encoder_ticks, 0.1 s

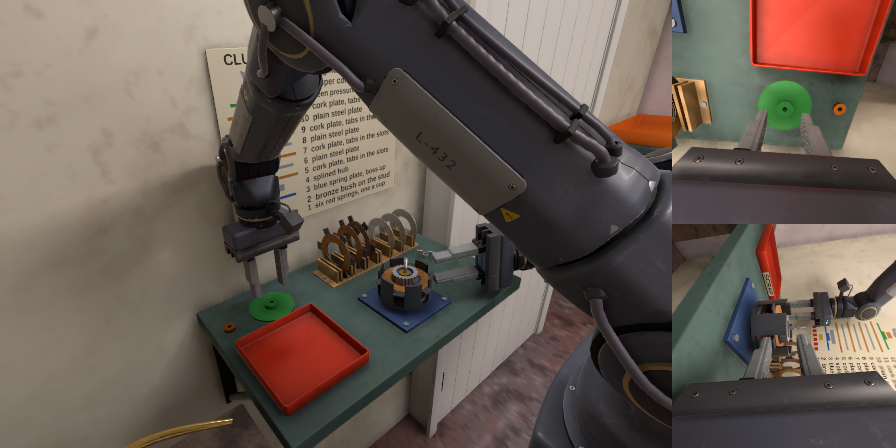R joints 44 90 50 124 -39 -20 16, 399 89 63, 37 92 -12, 4 11 99, 31. L joints 18 42 5 80 -28 56 10, 536 349 50, 0 0 -100, -15 99 0, 41. Torso joints 471. Base. Camera 19 495 408, 79 -43 -43, -49 -87 -4
2548,3072,2618,3461,1602,1820,2233,31,2256,2525,2108,2961,1733,2682,2157,41,471,0,0,2048

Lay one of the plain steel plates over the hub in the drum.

2507,2971,2607,3498,1668,1793,2234,15,2256,2525,2107,2961,1733,2682,2156,41,471,0,0,2048
